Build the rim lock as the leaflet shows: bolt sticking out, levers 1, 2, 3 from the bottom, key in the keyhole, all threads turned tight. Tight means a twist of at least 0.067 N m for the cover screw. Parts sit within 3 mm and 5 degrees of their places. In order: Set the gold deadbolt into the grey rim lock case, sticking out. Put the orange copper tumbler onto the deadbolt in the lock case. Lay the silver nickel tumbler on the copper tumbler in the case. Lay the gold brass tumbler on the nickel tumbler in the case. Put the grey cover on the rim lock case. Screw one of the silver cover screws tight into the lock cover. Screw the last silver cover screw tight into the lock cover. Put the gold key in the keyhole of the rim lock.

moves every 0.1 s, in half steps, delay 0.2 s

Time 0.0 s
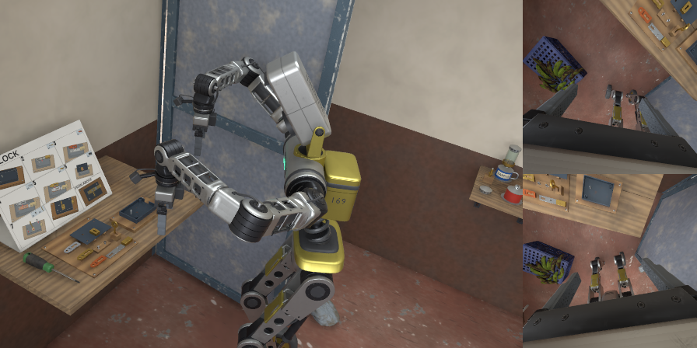C532 R480716628500600500502500600110e512670692 L466728538500600500502500600110e521685493

hold
B505500495
B517500482
B533499466
R494504504 L492504503 B546498452
B554497444
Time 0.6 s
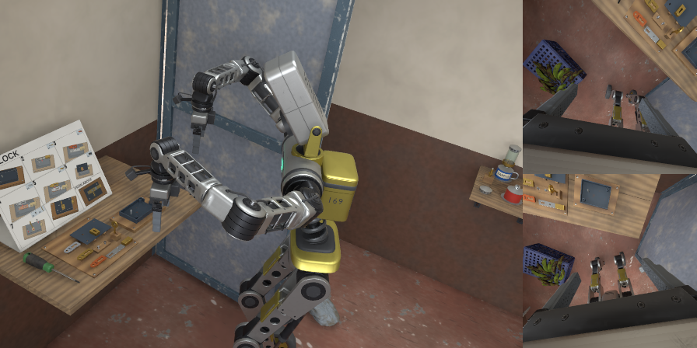C532 R477716632499600500506500600110e512670694 L460727542499600500505500600110e516685494

L498500504 B555497443
B550498448
B538499459
B523499475
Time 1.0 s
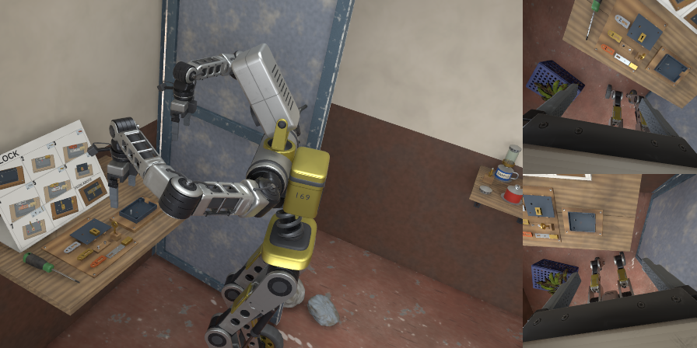C532 R460716651500600500522500598110e505671705 L428728565500600500522500598110e478685508

L506498496
R504496495
hold
hold
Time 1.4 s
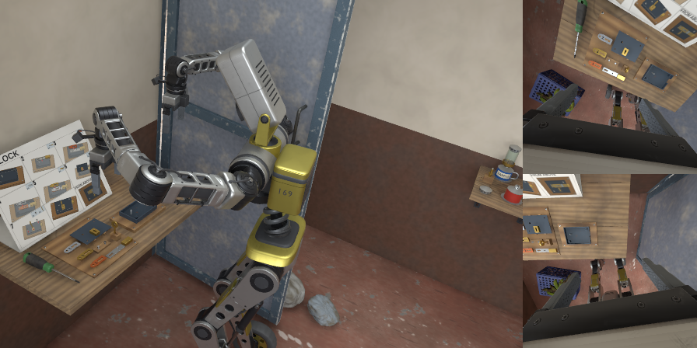C532 R454716659500600500528500596110e502671712 L418728575500600500528500596110e459685517

L497500501
hold
hold
hold
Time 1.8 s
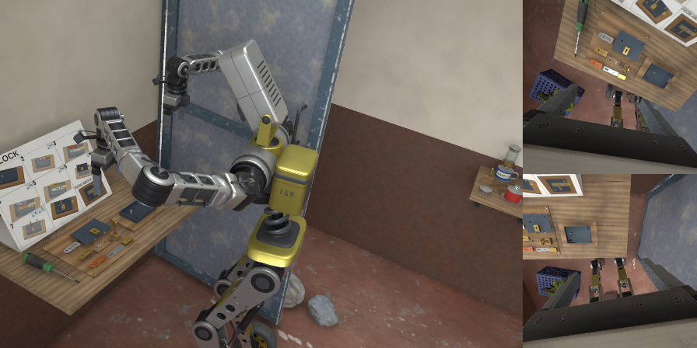C532 R455716658500600500528500596110e503670711 L418728574500600500527500596110e460685516

R518500510 L505514504500484500460
R539500521 L509532508500468500460
R560498534 L513552514500456500460
R572500541 L516568518500448500460
R576500545 L518584519500442500461
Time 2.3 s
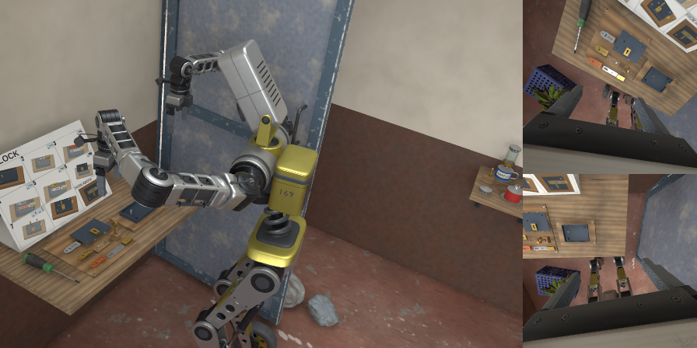C532 R459716660500600500528500596110e505671714 L419731575500600500516500599077e460686516

R576500545e569514547 L519592517500438500500e493520501
R563500535 L517596516500436500500e490520504
R546500526 L513596514500434500500e486526507
R530500517 L511598511502434501500e485530511
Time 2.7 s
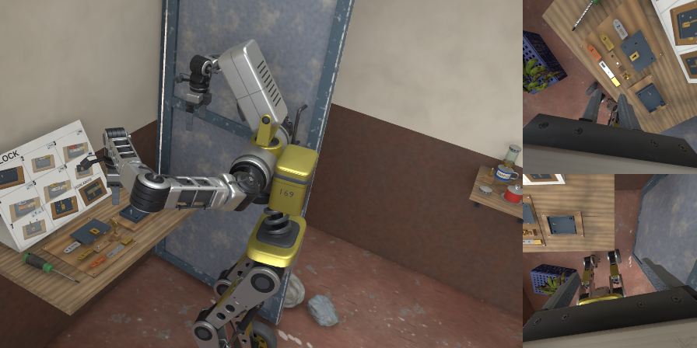C532 R475716669499600500528500596110e519674725 L423748579500600500475500597029e458690516

R521498511 L508598508502436501500e487526510
R514498508 L509588508500442500500
L505580504500448500500
L501562503502458501500
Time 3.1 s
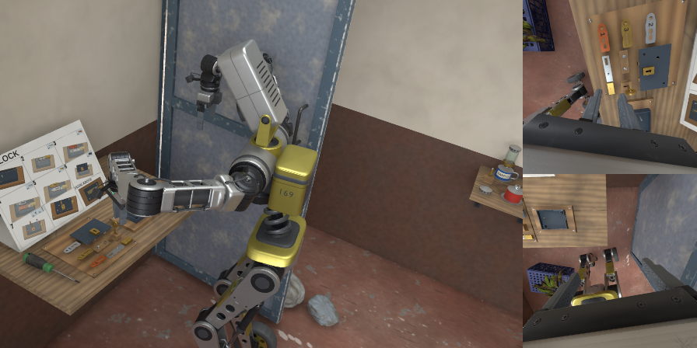C532 R482716673500600500528500596110e526676729 L425769581500600500433500574029e455695518

L500542500502468501500
L500522500500482500500
L500510500
L500504500
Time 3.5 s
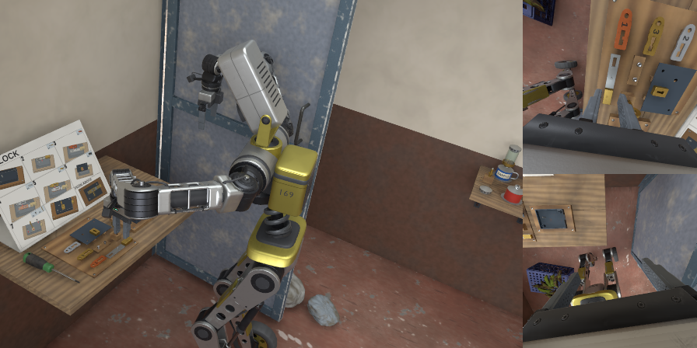C532 R483716673500600500528500596110e526676729 L426783582500600500413500549029e453701521

hold
hold
L500510500
L500522500
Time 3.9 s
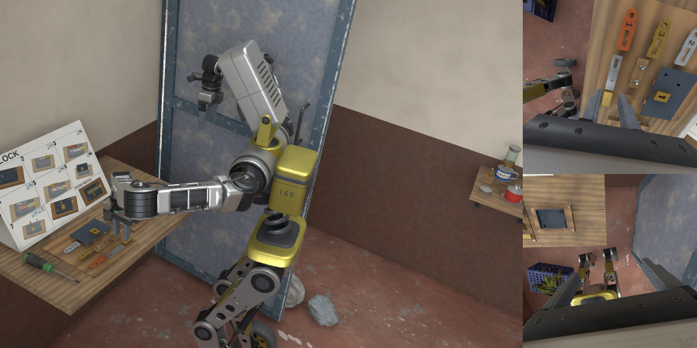C532 R483716673500600500528500596110e526676729 L426784582500600500411500546029e452701521

L500536500
L500542500
L500536500
L500524500
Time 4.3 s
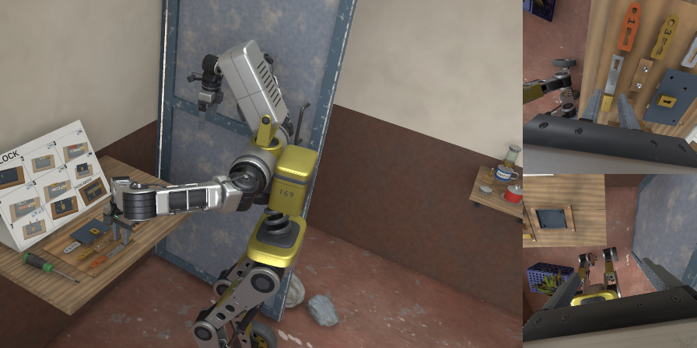C532 R483716673500600500528500596110e526676729 L426790582501600500411500547029e452703522

L500514500
L500508500
hold
hold
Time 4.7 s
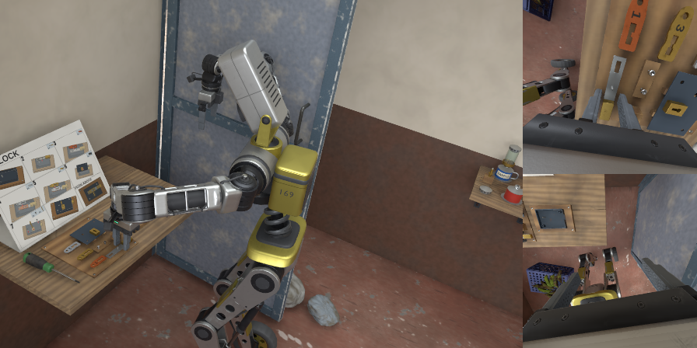C532 R483716673500600500528500596110e526676729 L426795582501600500411500547029e451706523

L500500500499500502471
hold
hold
hold
L500498500
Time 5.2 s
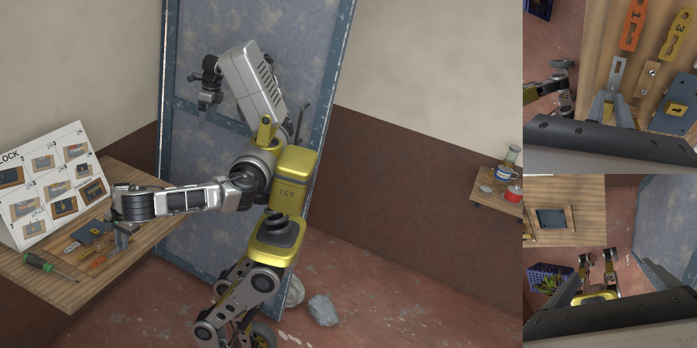C532 R483716673500600500528500596110e526676729 L426795582500600500412500547018e451706523

L500486500
L502468505
L513454521
L524450541e493474517
L533464566e480478542
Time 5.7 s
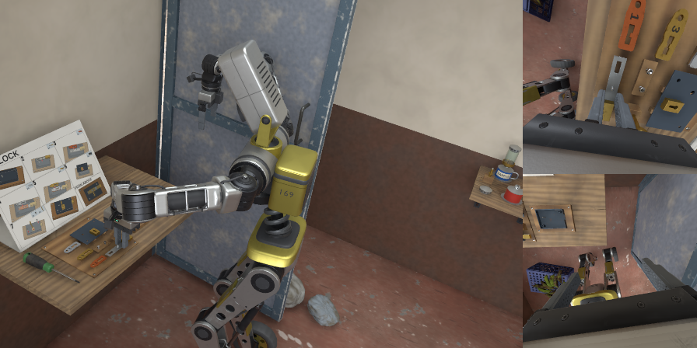C532 R483716673500600500528500596110e526676729 L426792582500600500412500547018e451705523

L533482586e471484568
L529496597
L518498601
L509498602
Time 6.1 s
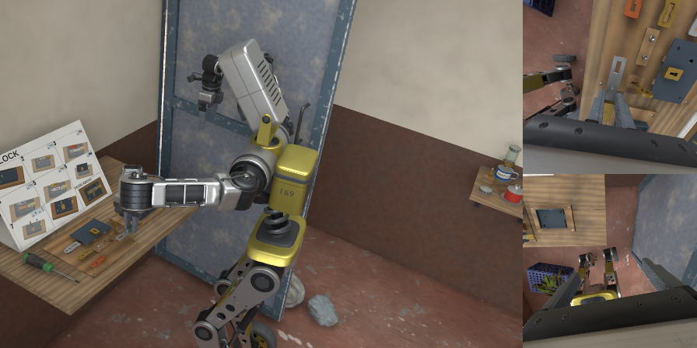C532 R483716673500600500528500596110e526676729 L433784595500600499412500547018e447700531

L500500602
L493500599
L490500591
L489498571502502501500
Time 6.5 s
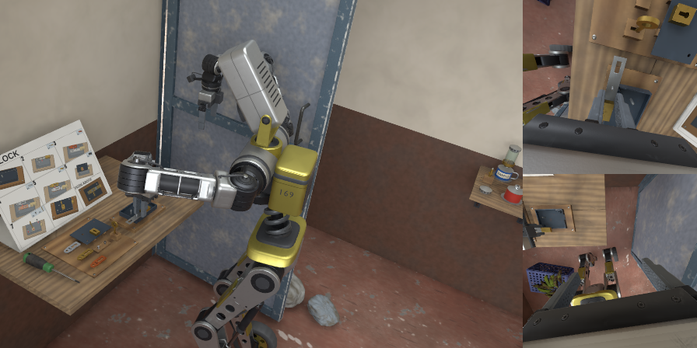C532 R483716673500600500528500596110e526676729 L435784617500600499411500546018e442702551

L490500550
L491502531
L496502520
L498504510e502496512
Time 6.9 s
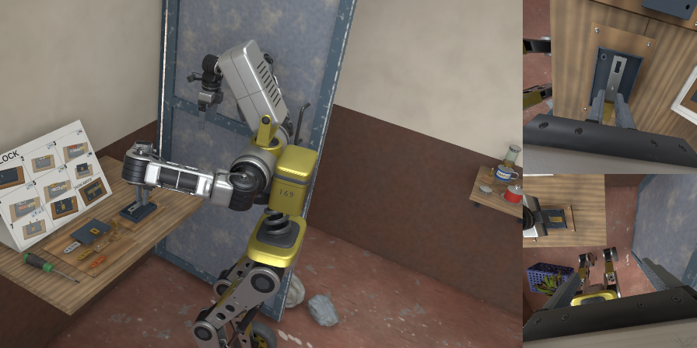C532 R483716673500600500528500596110e526676729 L433784633500600500412500547018e442705566

L499504502
L498502499
hold
hold
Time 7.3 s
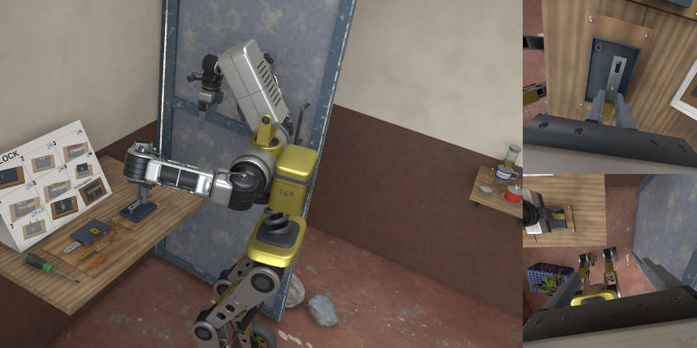C532 R483716673500600500528500596110e526676729 L432785636500600500412500547018e442705569

hold
L500502500
L500504500500498500500
L500508500
L500510500
L500510500
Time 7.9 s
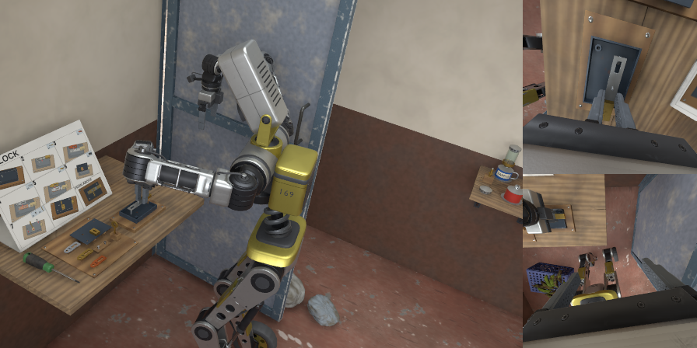C532 R483716673500600500528500596110e526676729 L432786636500600500412500547018e442705569

L500508500
L500508500
L500510500
L500510500
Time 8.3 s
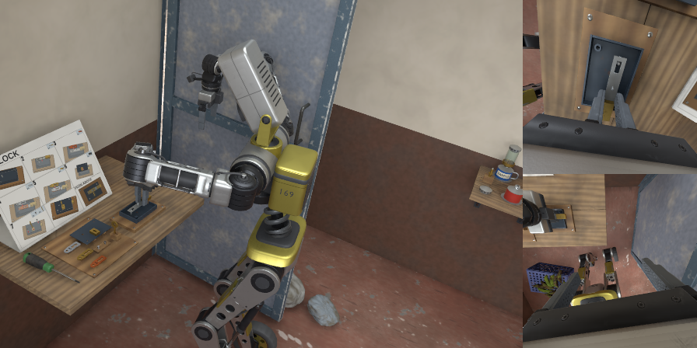C532 R483716673500600500528500596110e526676729 L432788636500600500411500546018e442706569

L500510500
L500510500
L500510500
L500506500
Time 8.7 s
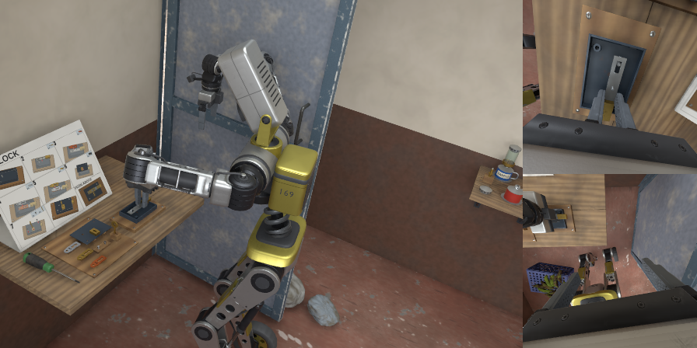C532 R483716673500600500528500596110e526676729 L432790635500600500411500546018e442708570

hold
hold
L502500501500500500512
hold
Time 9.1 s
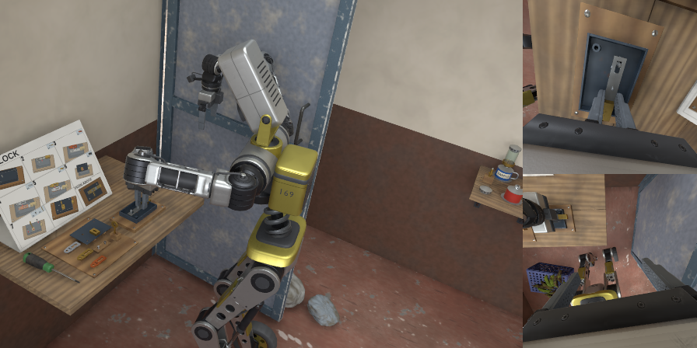C532 R483716673500600500528500596110e526676729 L432792635500600500411500547018e442708570

hold
hold
L500492500
L500476500
L502460486
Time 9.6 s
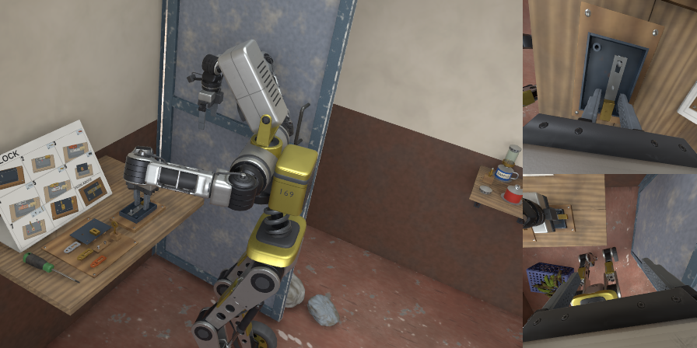C532 R483716673500600500528500596110e526676729 L432792636500600500411500547030e442708570

L509450465
L514458436
L516478411
L513494397
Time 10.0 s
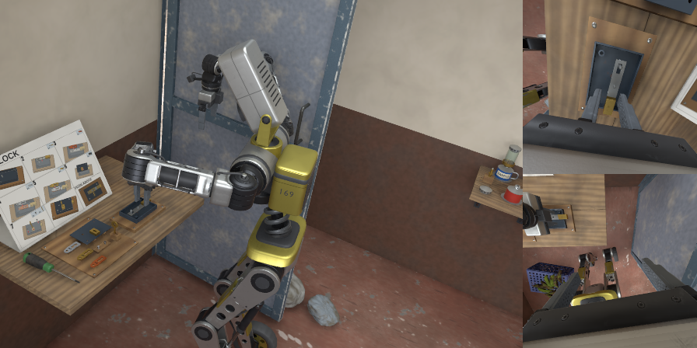C532 R483716674500600500528500596110e526676729 L433784632499600500412500547030e442704565

L507500392
L498500393e522490401
L491500394e529490406
L481500396
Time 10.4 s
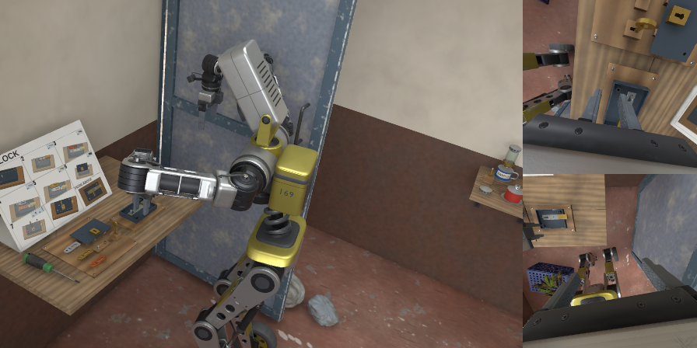C532 R483716673500600500528500596110e526676729 L435781612499600500411499547030e443700544

L472502397
L462502399
L454500403
L448500408
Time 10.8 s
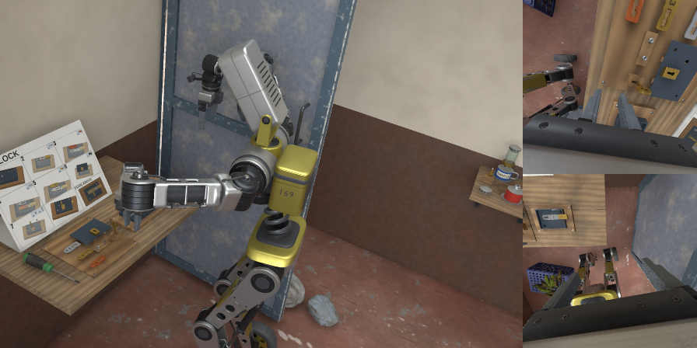C532 R483716673500600500528500596110e526676729 L432781589500600500411499547030e451699524

L444500416e526506463
L450500429e518500477
L461500449
L472502469500500500500
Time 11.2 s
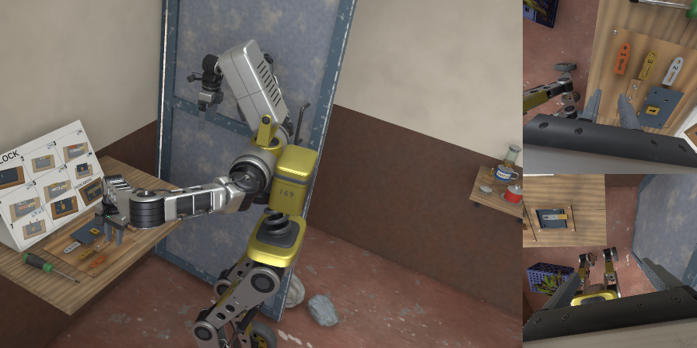C532 R483716673500600500528500596110e526676729 L421781569500600500412500547030e458701512

L482502481
L489504489
L495506496
L498506499
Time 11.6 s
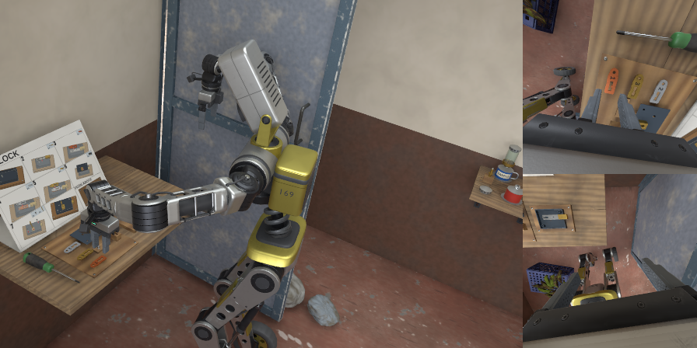C532 R483716673500600500528500596110e526676729 L414781561500600500412500547030e460702510

hold
hold
hold
L500510500
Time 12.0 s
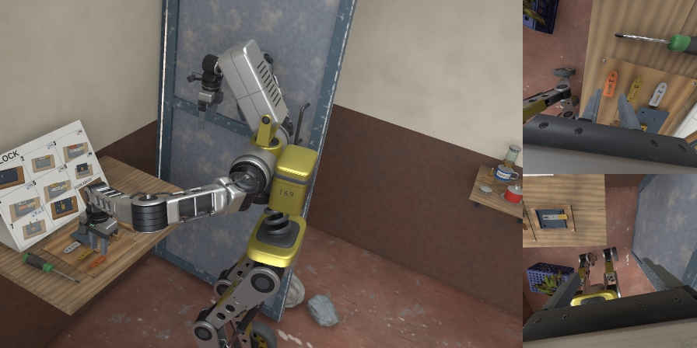C532 R483716673500600500528500596110e526676729 L414782560500600500412500547030e460702511

L500522500
L500536500
L502542501
L500536500
L500524500
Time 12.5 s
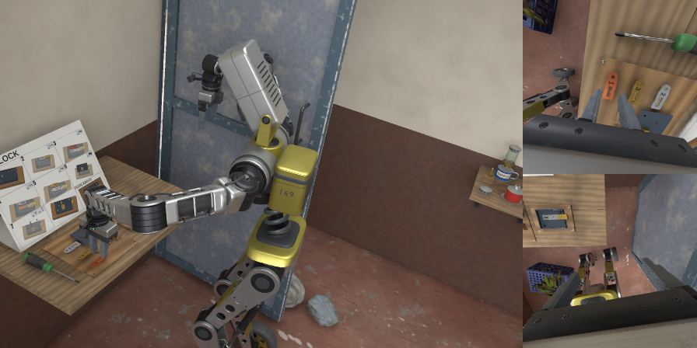C532 R483716673500600500528500596110e526676729 L414787560500600500412500547030e459704511

L500514500
L500508500
hold
hold
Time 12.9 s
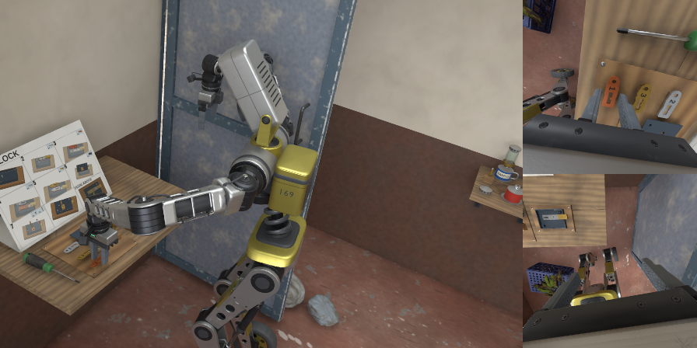C532 R483716673500600500528500596110e526676729 L414793560500600500412500547030e458706513

hold
L499500502500502500470
hold
L500500500500500500500
hold
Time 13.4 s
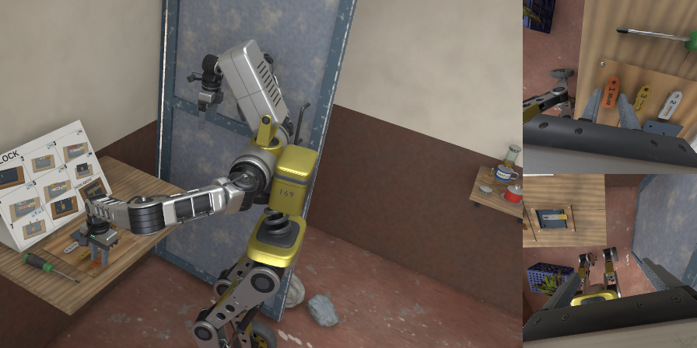C532 R483716673500600500528500596110e526676729 L414793561500600500412500547022e457706513

L500490500
L502474501
L513462514
L533460536
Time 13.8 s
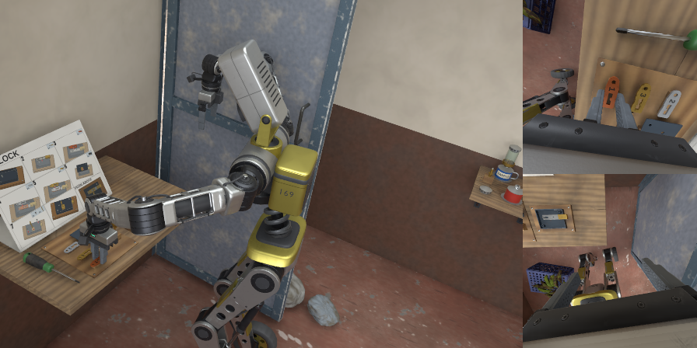C532 R483716673500600500528500596110e526676729 L414792561500600500412500547021e458706513

L549470560e493478512
L560486580
L559498592
L551500600
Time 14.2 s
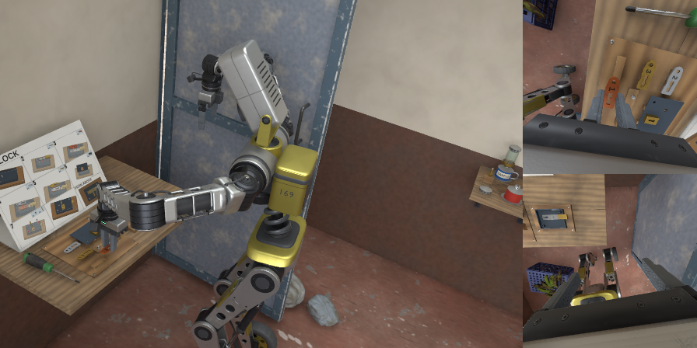C532 R483716673500600500528500596110e526676729 L421784570499600500412500547021e458702513

L541500604
L528500608e457496586
L517500609e461494598
L505500611
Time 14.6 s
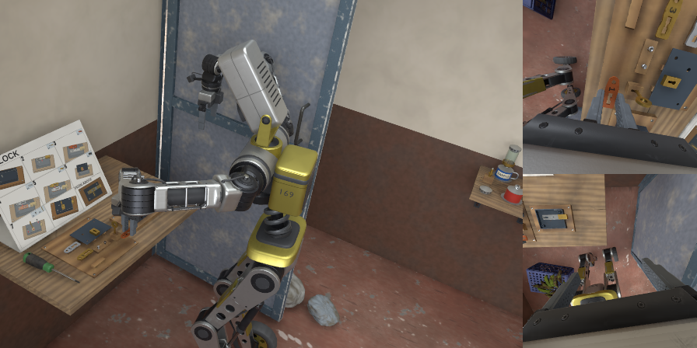C532 R483716673500600500528500596110e526676729 L432784591500600500412500547021e450701525

L495500609
L486500605
L482500588
L483500567
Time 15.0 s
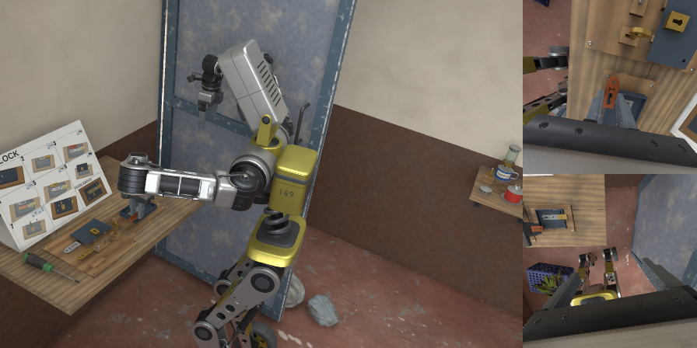C532 R483716673500600500528500596110e526676729 L432784615500600500412500547021e443701547

L487502542
L490502524
L495504513
L498506506
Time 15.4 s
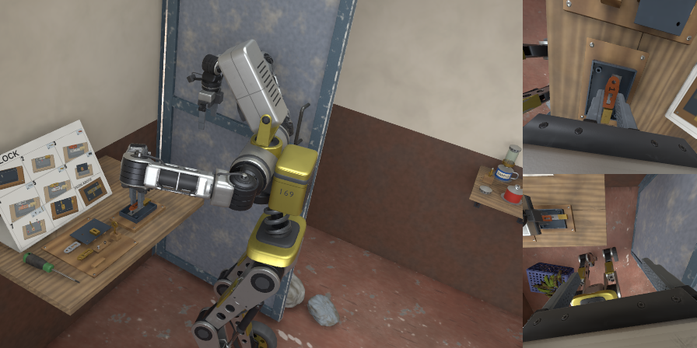C532 R483716673500600500528500596110e526676729 L429785628500600500412500547021e441704561

hold
hold
hold
L500502500
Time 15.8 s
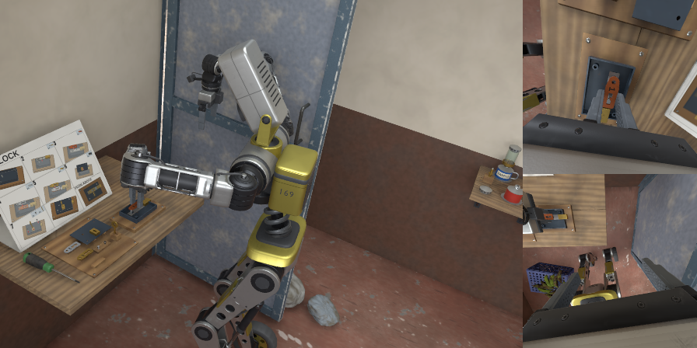C532 R483716673500600500528500596110e526676729 L429786629500600500412500547021e441705563

L500506500
L500508500
L500510500
L500510500
L500510500
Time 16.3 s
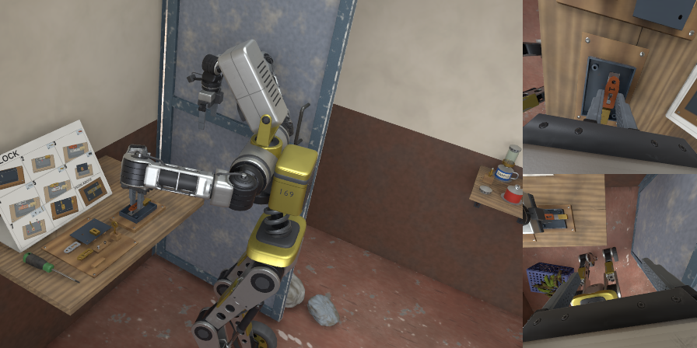C532 R483716673500600500528500596110e526676729 L429787629500600500412500547021e441706563

L500510500
L500512500
L500512500
L500510500
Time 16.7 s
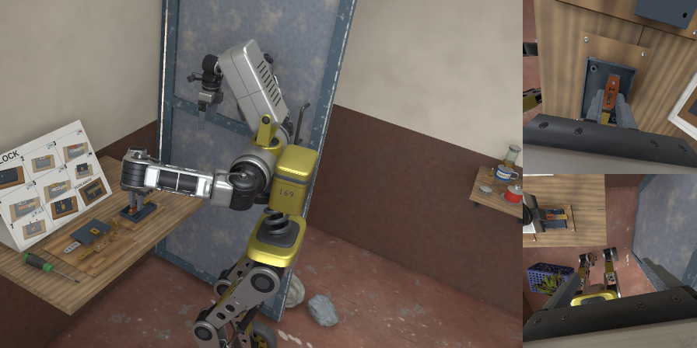C532 R483716673500600500528500596110e526676729 L429789629500600500412500547021e441707563

L500508500
hold
hold
hold
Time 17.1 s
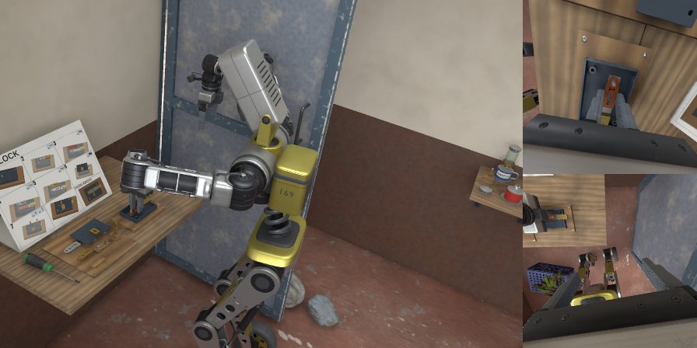C532 R483716673500600500528500596110e526676729 L429791629500600500412500547021e441708564

L500502500500500500510
L500502500500500500509
hold
hold
L500490500
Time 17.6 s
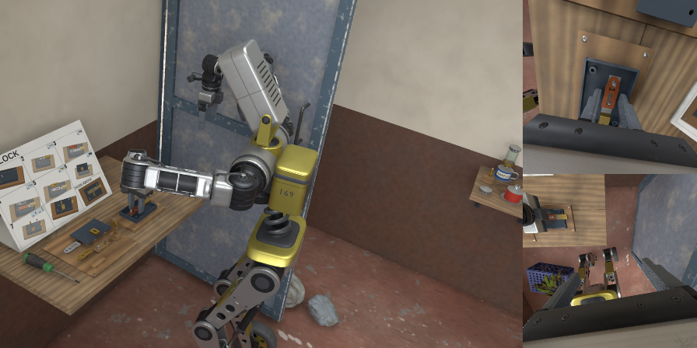C532 R483716673500600500528500596110e526676729 L429791629500600500412500547031e441708564

L500474500
L493460491
L479452472
L464460448
